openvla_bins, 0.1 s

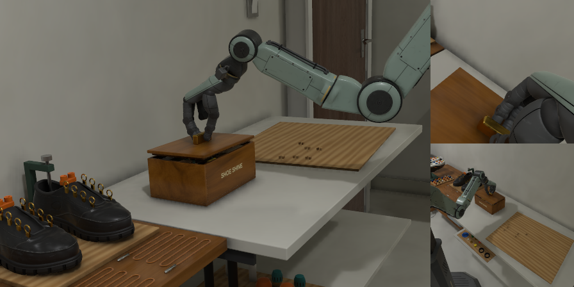R -35 -25 1489, 2 97 24, -84 -11 53, 10, tips 20 41 148, 31 70 150, 8 70 150, -13 51 67. Base. Camera 481, -5 -97 -24

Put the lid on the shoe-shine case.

128 128 129 128 128 128 0 128 128 128 128 128 128 128 128 128 128 128 128 128 128 128
